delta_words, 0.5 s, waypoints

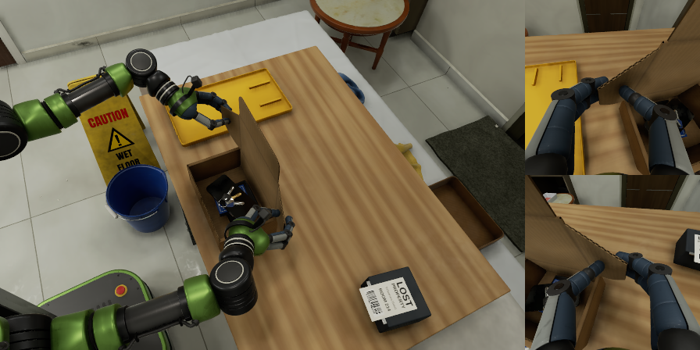R 71 765 362, 64 51 58, 67 -1 -74, 20, tips 0 -20 146, 12 12 147, -12 21 147. L -72 765 667, 85 51 12, 13 0 -99, 18, tips 0 18 145, 12 -14 146, -12 -21 148. Base. Camera 1775, 3 85 53, 100 -4 0

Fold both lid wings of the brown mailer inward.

R left 42 up 1 away 10 tipaway 1 cw 35 close 8t500505498i500494498m500496498 L left 19 up 1 near 38 ccw 35 tipright 1 close 3t500502500i500509500m500502499 B500500500
